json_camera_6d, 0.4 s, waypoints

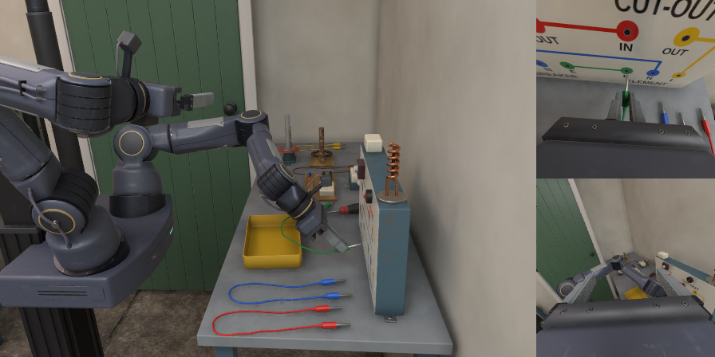R -161 -154 816, 41 -22 88, 90 22 -37, 110. L 176 160 1081, 71 68 18, -11 36 -93, 12. Base. Camera 625, -5 -93 -36
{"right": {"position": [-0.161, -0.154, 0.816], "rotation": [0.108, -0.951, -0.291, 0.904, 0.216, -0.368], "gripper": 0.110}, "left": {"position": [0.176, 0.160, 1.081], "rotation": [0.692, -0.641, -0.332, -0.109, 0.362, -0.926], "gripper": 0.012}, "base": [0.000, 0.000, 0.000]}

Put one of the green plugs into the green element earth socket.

{"right": {"position": [-0.161, -0.154, 0.816], "rotation": [0.107, -0.951, -0.291, 0.905, 0.215, -0.368], "gripper": 0.110}, "left": {"position": [0.186, 0.160, 1.080], "rotation": [0.689, -0.642, -0.336, -0.120, 0.356, -0.927], "gripper": 0.000}, "base": [0.000, -0.001, 0.000]}
